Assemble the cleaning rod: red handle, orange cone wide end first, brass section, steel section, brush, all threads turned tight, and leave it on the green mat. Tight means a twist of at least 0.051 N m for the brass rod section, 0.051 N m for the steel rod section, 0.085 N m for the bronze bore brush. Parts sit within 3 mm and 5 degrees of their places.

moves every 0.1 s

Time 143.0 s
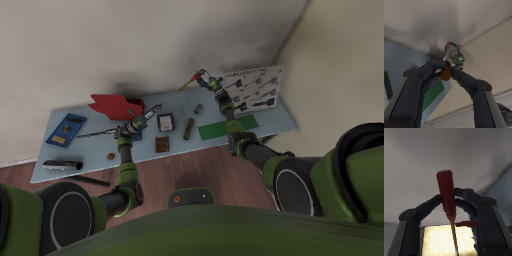C562 R511656425428503570503600499019t500482644i512518646m488518646e553639305 L452660366569496573547426452004t500511644i512487646m488491646e437653256

L500500498547499549500
L500500498547498549500t500487495i500511496m500510496
L500500498548498549500t500488495i500510496m500509496
L500500498548498549500
L500500498547498549500
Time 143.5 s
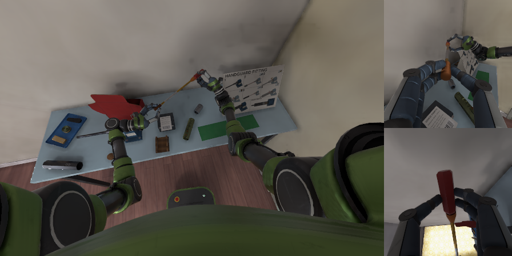C562 R511656424428503570503600498019t500482644i512518646m488518646e553639305 L452660366569496572572509432005t500511645i512487646m488491646e436652258

L500501499547498549500
L500500499547498549500
L500500499547498549500
L500499499547498549500
L499499499548497550500
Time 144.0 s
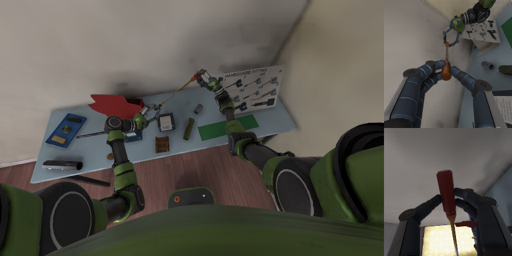C562 R511656425428503570503600498019t500482644i512518646m488518646e553639305 L452661366569495572529593478005t500511645i512487646m488491646e440654250

L499499499548497550500t500486493i500512495m500510495
L499499499548497549500t500484493i500513495m500512495
L500499498547497549500t500482491i500515494m500513494
L500499498547497548500
L500499498546497546500t500485493i500513495m500511495
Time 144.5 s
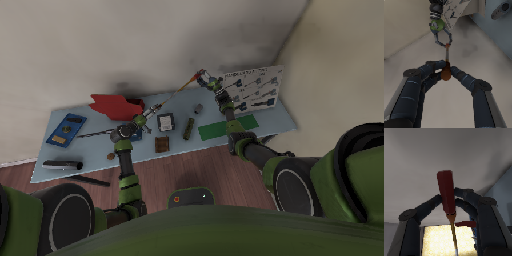C562 R511656425428503569503600498019t500482644i512518646m488518646e553639305 L452660367570496571459579545004t500511645i512488646m488492646e445655236

L499499499541497541500t500494497i500505498m500505498
L499500499534496535500t500501500i500499500m500499500
L499500499516497516500t500502500i500498500m500498500
L499501499495499495500t500503500i500497500m500497500
L500500498475501475500t500503500i500497500m500496500
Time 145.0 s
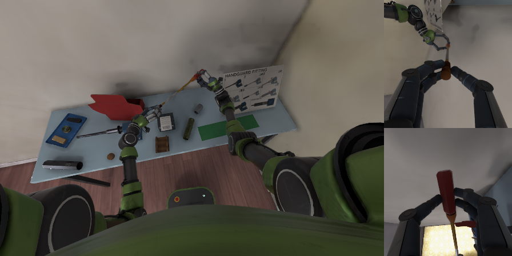C562 R511656425428503569503600499019t500482644i512518646m488518646e553639305 L452660367570496571435537566009t500514645i512485646m488489646e447654231

L499500498462502462500t500510500i500489500m500487500
L499500498455502455500t500510500m500487500
L498500498452502452500i500495500m500491500
L499500498452502452500t500504501m500496501
L499500498452503452500
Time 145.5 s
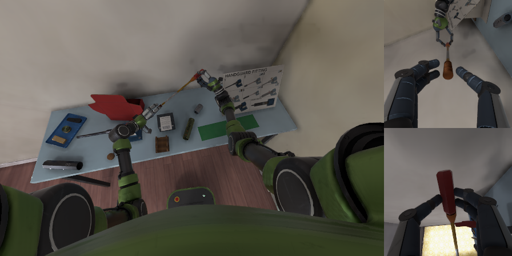C562 R511656425428503570503600499019t500482644i512518646m488518646e553639305 L452661366569495572482595524031t500524645i512476646m488477646e444655240

L500499498452503452500
L500498497452504452500
L500498497452504451500
L499498497452504451500
L500498498453504451500
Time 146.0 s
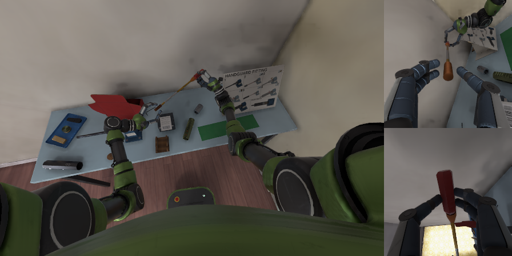C562 R511656425428503570503600499019t500482644i512518646m488518646e553639305 L452661366569496572550575457032t500525646i512476646m488476647e438653253

L500498498453504452500
L500499498453504452500
L500499498453503452500
L500499498453503451500
L500499499453503451500
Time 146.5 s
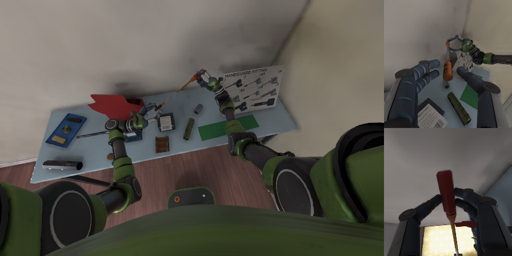C562 R511656424428503570503600499019t500482644i512518646m488518646e553639305 L452660365569496572571483431032t500525646i512476646m488476647e436652259

L501499499453503451500
L501500498453503451500
L501500498452503451500
L500499498452503451500
L500498498453503451500
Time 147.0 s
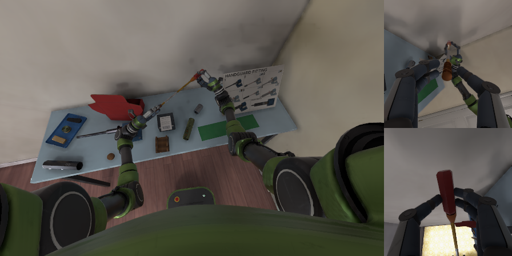C562 R511656424428503570503600499019t500482644i512518646m488518646e553639305 L452660366570497572525407472032t500525646i512476646m488476647e439653253

L500498498453502451500
L500499498453502451500
L500499498453502451500
L500499498453502452500
L500499499454502453500t500497500m500502500
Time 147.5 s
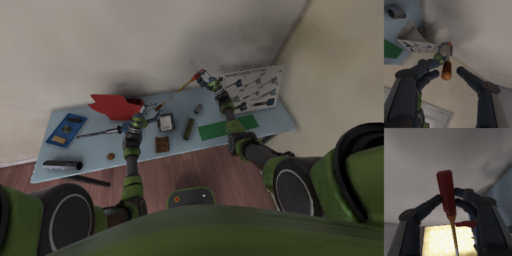C562 R511656425428503569503600499019t500482644i512518646m488518646e553639305 L452660366571497571456420540032t500525646i512476646m488476647e445655239

L500498500458501457500t500494500i500504501m500505500
L500499500464500463500t500494500m500505500
L499498500475499475500t500494500i500505500m500505500
L499498500487499487500t500494500i500506500m500505500
L499498500t500494500i500506500m500505500
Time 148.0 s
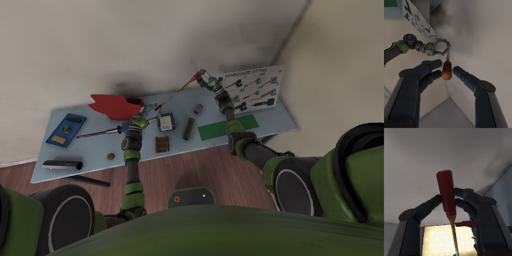C562 R511656425428503569503600499019t500482644i512518646m488518646e553639305 L452660366570496571430475567018t500517646i512482647m488482647e446654231

Lt500494500i500506500m500505500
Lt500494500i500506500m500505500
Lt500499500i500503500m500505500
L500499498503500503500i500501499m500505500
L501499498511500511500t500496498i500504498m500501499
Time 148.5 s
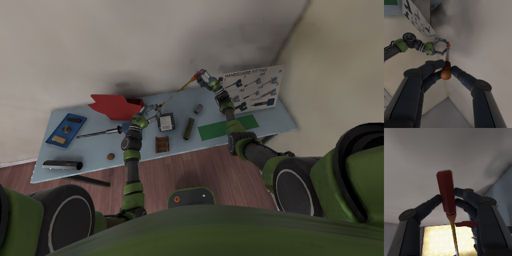C562 R511656425428503570503600499019t500482644i512518646m488518646e553639305 L452660366570496572430475567009t500514646i512486648m488489647e447654231

L501498499522499522500t500487495i500509497m500506497
L501498500534498534500t500482492i500514495m500510495
L500497500543497542500t500484493
L499498500547497546500t500484492i500515494m500511495
L499498499548497548500t500483492i500517493m500513495
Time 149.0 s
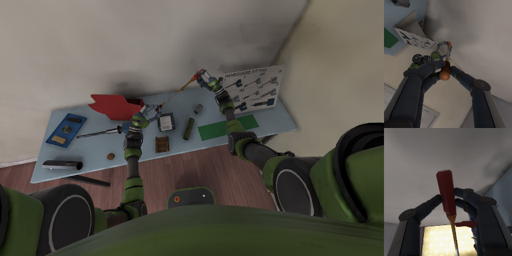C562 R511656425428503570503600499019t500482644i512517646m488518646e553639305 L452660366570497571456420540005t500510645i512486647m488490646e445655239

L500498499549497548500t500481490i500519492m500514494
L500499498549497549500
L501499498549498549500
L501499497548498549500
L501500498548499549500
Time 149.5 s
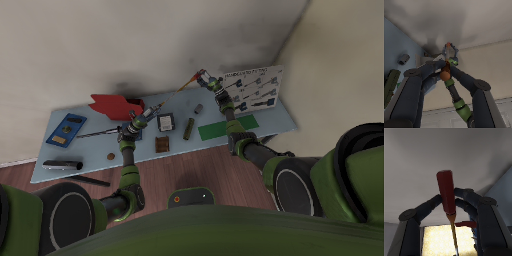C562 R511656425428503570503600499019t500482644i512518646m488518646e553639305 L452660366569496573525408471004t500510645i512487647m488490646e439654253

L501500498547499549500
L501500498547499549500
L501500498547498549500
L500500498548498549500
L500500498548498549500
